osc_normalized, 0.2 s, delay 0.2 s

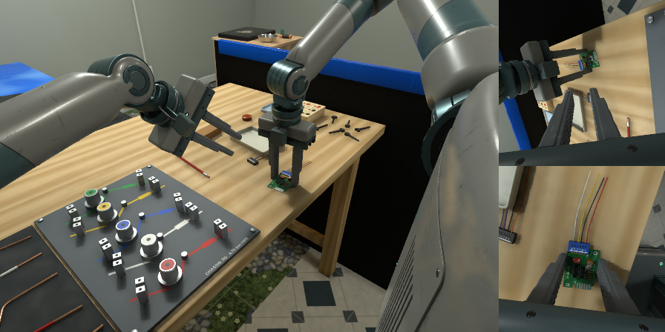R 406 -371 13, 0 -5 -100, -100 10 0, 49. L 477 -237 163, -20 -72 -67, 17 64 -74, 26. Camera 161 215 467, 43 -72 -55, -86 -50 -1

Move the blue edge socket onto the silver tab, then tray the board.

[0.000, -0.005, 0.125, 0.047, -0.015, 0.111, 0.39, -0.016, -0.049, 0.041, -0.057, 0.014, -0.001, 0.59]
